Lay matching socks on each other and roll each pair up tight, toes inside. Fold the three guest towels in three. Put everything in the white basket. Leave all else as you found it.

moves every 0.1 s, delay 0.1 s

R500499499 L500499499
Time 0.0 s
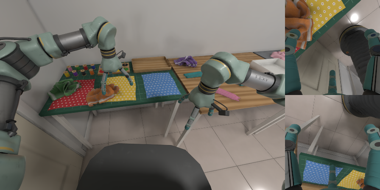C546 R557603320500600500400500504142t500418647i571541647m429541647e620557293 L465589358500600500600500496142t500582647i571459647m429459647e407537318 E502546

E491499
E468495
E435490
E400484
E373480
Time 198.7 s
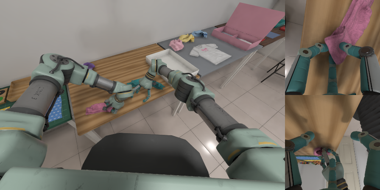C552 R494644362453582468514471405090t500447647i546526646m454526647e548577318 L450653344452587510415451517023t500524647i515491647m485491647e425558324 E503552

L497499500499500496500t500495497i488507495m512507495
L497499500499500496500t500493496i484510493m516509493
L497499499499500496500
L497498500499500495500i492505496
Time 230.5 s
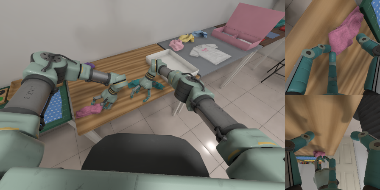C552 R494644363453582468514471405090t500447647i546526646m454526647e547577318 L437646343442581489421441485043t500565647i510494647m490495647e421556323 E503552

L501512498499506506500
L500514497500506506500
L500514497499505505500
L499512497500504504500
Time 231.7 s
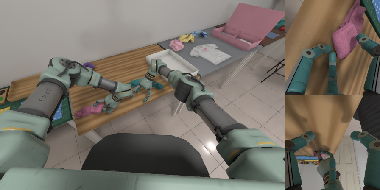C552 R494644363453582468514471405090t500447647i546526646m454526647e547577318 L437654343433574495426433494043t500565647i510494647m490495647e429562324 E503552

L498498499501500498500t500482500
L497497499
L496497499501500497500t500487499
L497497498500500497500t500488500
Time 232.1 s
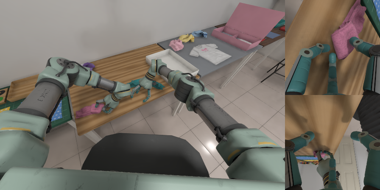C552 R494644362453582468514471405090t500447647i546526646m454526647e547577318 L436654343434575495425434494037t500549647i513492647m487493647e427562324 E503552

L497498498500500497500t500488500
L497498498500500497500t500488500
L497498499500500496500t500487500
L497497499501500496500t500487500
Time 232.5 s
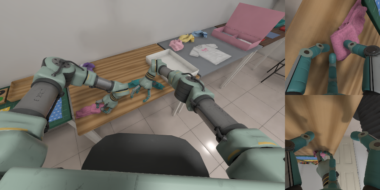C552 R494644363453582468514471405090t500447647i546526646m454526647e547577318 L435653342437577495423437494028t500535647i513492647m487493647e425561323 E503552

L497497499501500496500t500487500
L497498498501499496500t500487500
L496498499500499496500t500497499i494504498m506503498
L497498499500499495500t500495497i488507495m513507495
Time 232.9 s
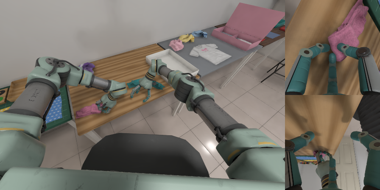C552 R494644363453582468514471405090t500447647i546526646m454526647e547577318 L434653342441580496420440493017t500519647i513492647m487493647e421560322 E503552

L496498499500499495500t500494496i484509493m516509493
L496497498500499495500i488507494
L496497498501499495500
L496497498501499494500t500499500i494501498m506502498
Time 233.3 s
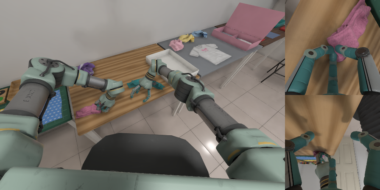C552 R494644363453582468514471405090t500447647i546526646m454526647e547577318 L433653342445583495417445493002t500515644i505499644m495499644e417560321 E503552

L496496499501499493500t500501501i496500499m504501499
L496496499501499493500i497499500m503500500
L496496499501499492500t500502501i497499500
L495496498501499491500i498499500m502499500
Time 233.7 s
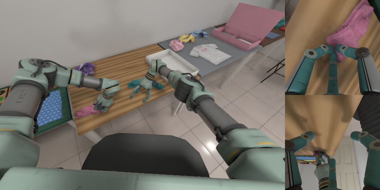C552 R494644363453582468514471405090t500447647i546526646m454526647e547577318 L432652342451587495413451491004t500516645i506498645m494498646e411559318 E503552

L495495498501499490500
L494494498501499489500
L494493498501498488500i498499500
L493492499501498487500t500501501m501500500
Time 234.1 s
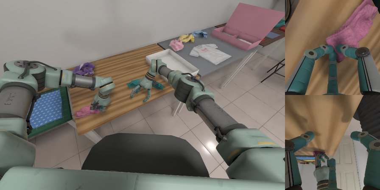C552 R494644363453582468514471405090t500447647i546526646m454526647e547577318 L430652342461592496409460490005t500517646i507498646m493498646e404558315 E503552

L493493498502498486500i499499500
L492493498502498485500
L492493498502498484500i498500499m502500499
L491493498502498484500
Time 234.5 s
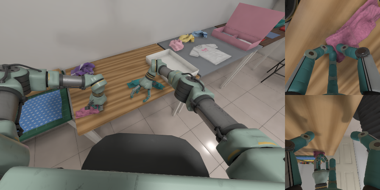C552 R494644363453582468514471405090t500447647i546526646m454526647e547577318 L428650342475597497404475487007t500518647i507497647m493497647e394558309 E503552

L491493498503498484500
L493494498502498488500i498500500
hold
hold
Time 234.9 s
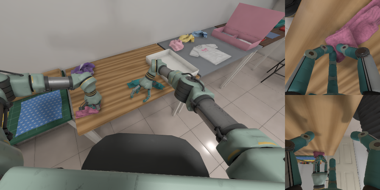C552 R494644363453582468514471405090t500447647i546526646m454526647e548577318 L426649342490600499402490484007t500518647i507497647m493497647e385559301 E503552

hold
hold
hold
hold
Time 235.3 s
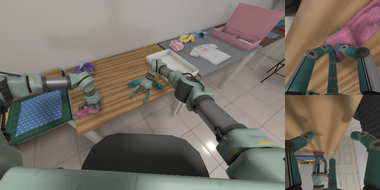C552 R494644363453582468514471405090t500447647i546526646m454526647e547577318 L426648342492600499402492484007t500518647i507497647m493497647e384559299 E503552

L497498498501499495500
L494496497502499489500
L490495496503498484500e478502475
L489494496503498482500
L489494496503497482500
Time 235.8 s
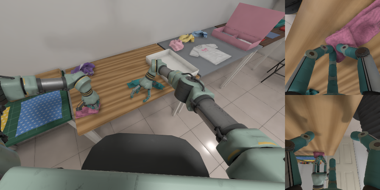C552 R494644363453582468514471405090t500447647i546526646m454526647e547577318 L425648341500600500401500483007t500518647i507497647m493497647e380559295 E503552

L490494497503497483500
L491494497503497483500
L491494497504497483500
L490495497504497483500
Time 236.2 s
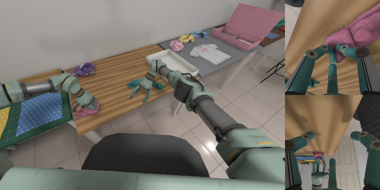C552 R494645363452582468513471405090t500447647i546526646m454526647e547577318 L422647342519598503403519482007t500518647i507497647m493497647e372560289 E503552

L489495496504497483500
L489496496504497483500
L489496496504497484500
L489496496504496485500
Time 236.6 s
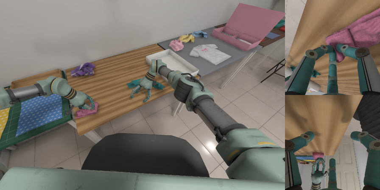C552 R494645363452582468513471405090t500447647i546526646m454526647e547577318 L419646342536593508409537480007t500518647i507497647m493497647e367561280 E503552

L489496496504496485500
L489497496504496486500
L489498496504497487500
L490499497504497488500
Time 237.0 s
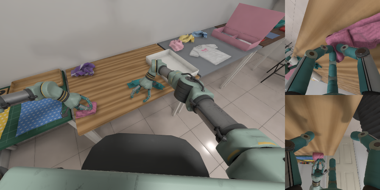C552 R494645363452582468513471405090t500447647i546526646m454526647e547577318 L416645341550585513417552478007t500518647i507497647m493497647e364562274 E503552

L490499496504497488500
L490500496503497489500
L490500496503496490500
L490500496503496491500
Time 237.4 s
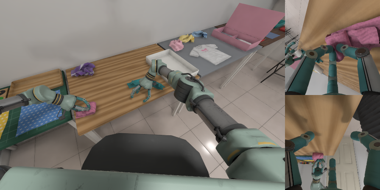C552 R494645363452582468513471405090t500447647i546526646m454526647e547577318 L413645340561578518426563478007t500518647i507497647m493497647e363564270 E503552

L491500497503496492500
L491501497503497493500
L492501497502497494500t500497500i507495500m494495500
L492501497502498495500
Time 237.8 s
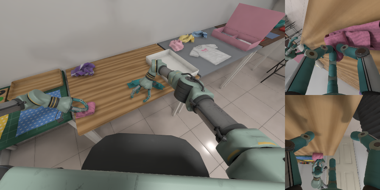C552 R494645363452582468513471405090t500447647i546526646m454526647e547577318 L410645340567571522433570477007t500518647i507497647m493497647e362565267 E503552

L493501497502497495500m494496500
L494502497502498496500i503498500
L494502497502497496500
L495503497
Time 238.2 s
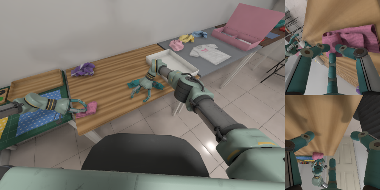C552 R494645363452582468513471405090t500447647i546526646m454526647e547577318 L407646340570567526437574477015t500516647i513493647m487492647e362566266 E503552

L495503498501498498500
hold
L499500498500499499500
hold
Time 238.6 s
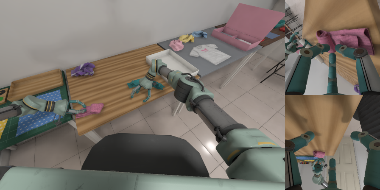C552 R494645363452582468513471405090t500447647i546526646m454526647e547577318 L405647339571565528440576477015t500516647i513492647m487492647e362568265 E503552

hold
L501498499
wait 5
L501494498499501503500
L501490498498501506500
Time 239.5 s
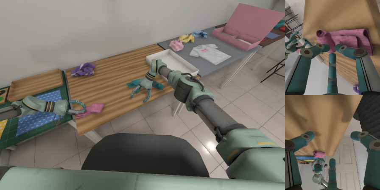C552 R494645363452582468513471405090t500447647i546526646m454526647e547577318 L405647339571564528440577476015t500516647i513492647m487492647e362568265 E503552

L501484498497502510500
L501481498496503513500
L503481499495504516500
L506483500494506519500
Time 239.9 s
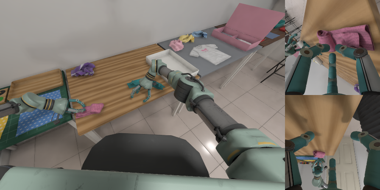C552 R494645363452582468513471405090t500447647i546526646m454526647e547577318 L405644339566571525434571475015t500516647i513492647m487492647e361564264 E503552

L512486502493506521500
L517487504494507522500
L523489506494507522500
L527490507494507522500
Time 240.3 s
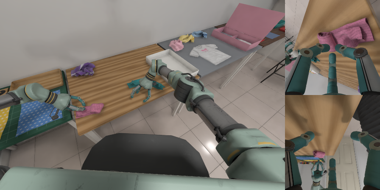C552 R494645363452582468513471405090t500447647i546526646m454526647e547577318 L407640339552584516420554476015t500516647i513492647m487492647e362560267 E503552

L529492507494507523500
L530493507495507523500e520494544
L529495506496507522500
L527496506497506520500
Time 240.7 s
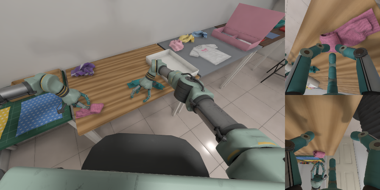C552 R494645363452582468513471405090t500447647i546526646m454526647e547577318 L415639341532595507408532480015t500516647i513492647m487492647e366559277 E503552

L526498504497506518500
L525499503498506517500
L525500503498506517500
L525501502498506517500
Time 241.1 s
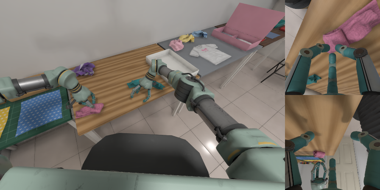C552 R494644363453582468514471405090t500447647i546526646m454526647e548577318 L422638340512599502402512484015t500516647i513492647m487492647e373557287 E503552

L526502502499506516500
L526504501499505516500
L525505501499505515500
L523505501499505514500
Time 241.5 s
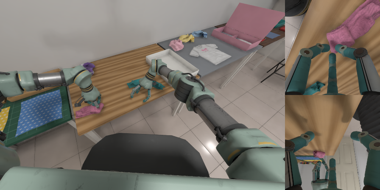C552 R494644363453582468514471405090t500447647i546526646m454526647e548577318 L429639341495600500401495490015t500516647i513492647m487492647e382556298 E503552

L519505500499504512500
L515504499499504510500
L510502499
hold
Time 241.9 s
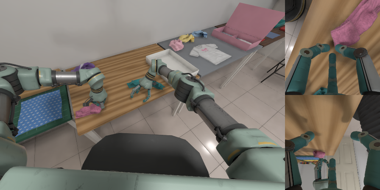C552 R494644363453582468514471405090t500447647i546526646m454526647e547577318 L435641342481598500402481495015t500516647i513492647m487492647e392556307 E503552

hold
hold
hold
Lt500504499i497502500m503502500
Lt500505500
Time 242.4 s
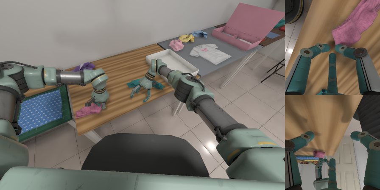C552 R494644363453582468514471405090t500447647i546526646m454526647e547577318 L436642342478598499402478496015t500516647i513492647m487492647e394556308 E503552

Lt500506501
Lt500508502
Lt500507502
Lt500507501
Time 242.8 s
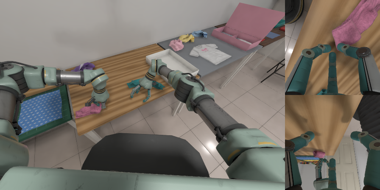C552 R494644363453582468514471405090t500447647i546526646m454526647e547577318 L436642342478598499402478496015t500522647i510494647m489494647e394556308 E503552

Lt500506500
Lt500506500
Lt500506500
Lt500507501
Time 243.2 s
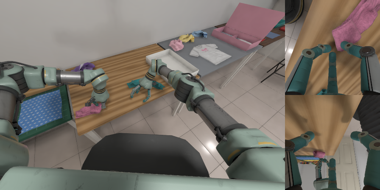C552 R494644363453582468514471405090t500447647i546526646m454526647e547577318 L436642342478598499402478496020t500530648i510494647m490494647e394556308 E503552

Lt500507500
Lt500507500
Lt500506500
Lt500507500
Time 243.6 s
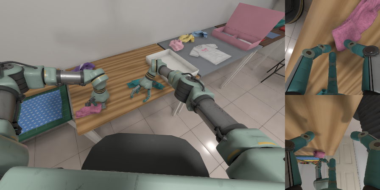C552 R494644363453582468514471405090t500447647i546526646m454526647e547577318 L436642342478598499402478496026t500538648i510494647m490494647e394556308 E503552

Lt500507500
L501500499t500507499
L501502499t500506499
L501505499t500506499
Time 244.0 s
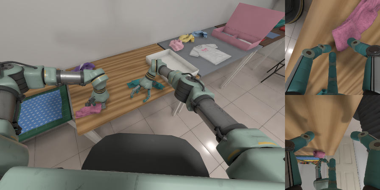C552 R494644363453582468514471405090t500447647i546526646m454526647e547577318 L436642342478598499402478496031t500546648i510494647m490494647e394556308 E503552

L501507499t500507499
L501509499t500506499
L501510499
L501510499
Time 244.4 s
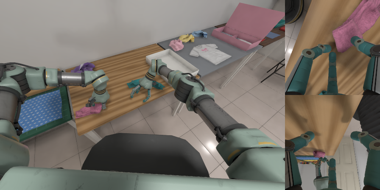C552 R494644363453582468514471405090t500447647i546526646m454526647e547577318 L436644342478598499402478496036t500554647i510494647m490494647e394558309 E503552

L501510499
L500511499
L500511498
L500511498500499500500
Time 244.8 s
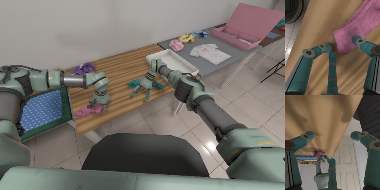C552 R494644363453582468514471405090t500447647i546526646m454526647e547577318 L436648342478598499402478496037t500556647i510494647m490494647e395560309 E503552

L501510499
L501510499
L501509499
L501508499500500501500
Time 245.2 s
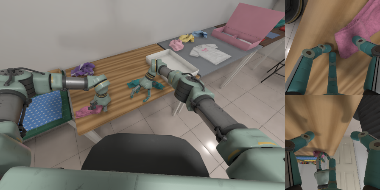C552 R494644363453582468514471405090t500447647i546526646m454526647e547577318 L436651342478598499402478496037t500556647i510494647m490494647e395562309 E503552

L501506499
hold
L501501499500500500500
hold
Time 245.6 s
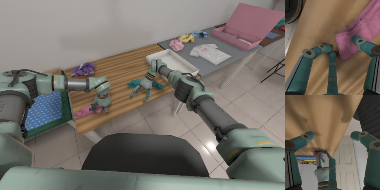C552 R494644363453582468514471405090t500447647i546526646m454526647e547577318 L436654342478597499403478496038t500556647i510494647m490494647e396564309 E503552

hold
hold
L499498498500500501500t500494500i498501500m502501500e502497502
L497498498
L496498498500500502500t500494500
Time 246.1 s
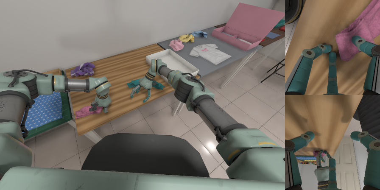C552 R494644363453582468514471405090t500447647i546526646m454526647e547577318 L436654342478597499403478495035t500554647i510495647m490494647e396564309 E503552

L496499498500500502500t500495500
L496499499500500503500t500495500
L496498499t500495500
L496498499500500503500t500495500
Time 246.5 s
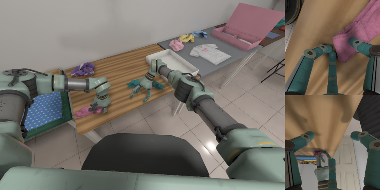C552 R494644363453582468514471405090t500447647i546526646m454526647e547577318 L434654342475597499403475496029t500547647i508495647m491495647e396563309 E503552

L496498499t500495500
L496499498500500503500t500495500
L496499499500500503500t500495500
L496499498500500504500t500495500
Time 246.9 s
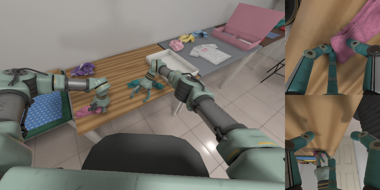C552 R494644363453582468514471405090t500447647i546526646m454526647e547577318 L433654342473596499404473496025t500542647i508495647m491495647e397563310 E503552

L497498499500500504500t500495500
L497498499500500504500t500495500
L497498499500500504500t500495500
L496499498500500504500t500495500
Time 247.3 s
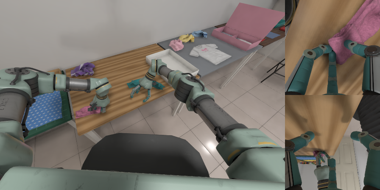C552 R494644363453582468514471405090t500447647i546526646m454526647e547577318 L432654342469595498405469496022t500536647i508495647m491495647e398562310 E503552

L496499498500500504500t500495500
L496499498500500505500t500495500
L497498499500500505500t500495500
L497498499500500506500t500494500
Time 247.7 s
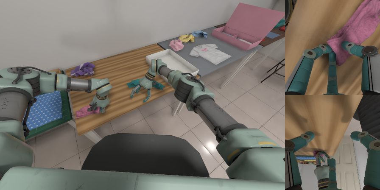C552 R494644363453582468514471405090t500447647i546526646m454526647e547577318 L430654341465594498406465496018t500531647i508495647m491495647e399562311 E503552

L497498499500500506500t500494500
L496499499500500507500t500494500
L496499499500500508500t500494500
L497499499500500508500t500494500
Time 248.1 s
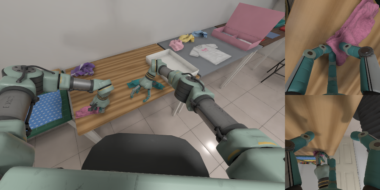C552 R494644363453582468514471405090t500447647i546526646m454526647e547577318 L429654341459591498409459496014t500524647i508495647m491495647e401562313 E503552

L497499499500500509500t500494500
L497499498500500510500t500494500
L497499498500500512500t500493499
L497499498499500513500t500493499
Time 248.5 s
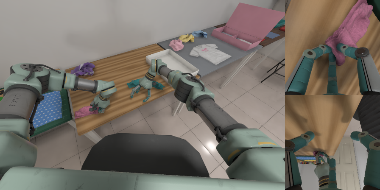C552 R494644363453582468514471405090t500447647i546526646m454526647e547577318 L427654341450587498413450496010t500519648i508495647m491494647e405562315 E503552

L497499499499500514500t500493499
L498499499500500512500t500493499
L498499499500500510500t500494497i494504497m506505497
Lt500489494i488508493m512508493
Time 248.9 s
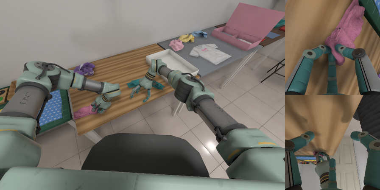C552 R494644363453582468514471405090t500447647i546526646m454526647e547577318 L426654341439579497421439496008t500515648i508494647m491494647e412562319 E503552

Lt500487493i485510491m515510491
hold
Li487510491m513509491
hold
Li488509492m513509492
hold
Lm512509492
Lt500488494m512508492
Li489509492
L501498499500500499500i489508493m511508493
L501496499500500493500t500489495
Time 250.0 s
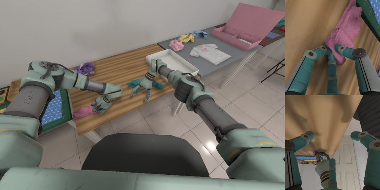C552 R494644363453582468514471405090t500447647i546526646m454526647e547577318 L425654341436577497423436497004t500514647i505495646m494495646e415562320 E503552

L501492500501499486500
L501489500501498482500
L501488501501498481500i490508493m510507493
L502489501501497482500
